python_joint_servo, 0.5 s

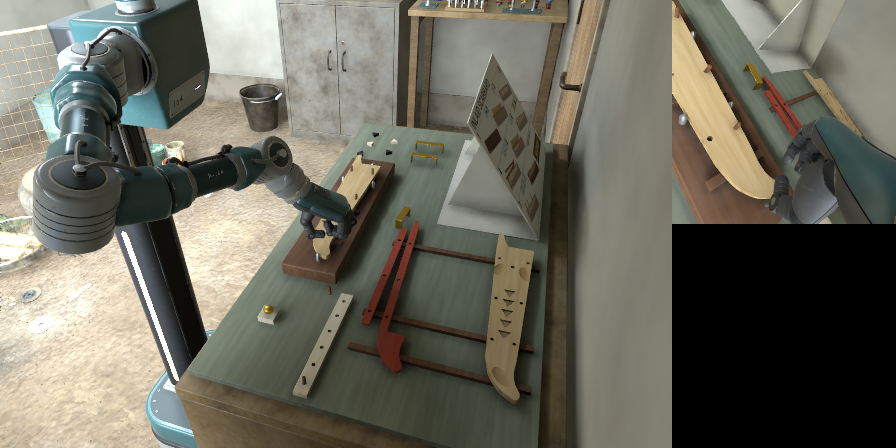R joints 78 59 -102 128 39 -53 59, 449 -98 81, 0 0 -100, 89 46 0, 7, tips 17 31 107, 18 63 108, 6 44 74, -10 41 65, -22 40 59. Torso joints 800. Base. Camera 747 -844 700, -29 76 -59, 94 32 -4
arm.servo_j([1.369, 1.022, -1.784, 2.233, 0.688, -0.932, 1.027])
arm.gripper.move(0.007)
arm.move_thumb(0.017, 0.031, 0.107)
arm.move_index(0.018, 0.063, 0.108)
arm.move_middle(0.006, 0.044, 0.074)
arm.move_ring(-0.010, 0.041, 0.065)
arm.move_little(-0.022, 0.040, 0.059)
torso.move(0.800)
base.move(0.000, 0.000, 0.000)

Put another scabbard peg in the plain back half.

arm.servo_j([1.338, 1.177, -1.828, 2.079, 0.802, -0.671, 0.739])
arm.move_index(0.017, 0.063, 0.108)
arm.move_ring(-0.010, 0.040, 0.065)
arm.move_little(-0.021, 0.039, 0.059)
